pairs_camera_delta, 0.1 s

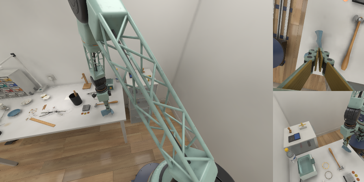R -277 166 891, 0 74 67, -28 -65 71, 1. Camera 829, 0 -74 -67

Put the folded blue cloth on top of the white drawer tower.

position x=+26 y=-29 z=+0 rotation rx=+0.0 ry=-11.6 rz=-10.8 grip=-1
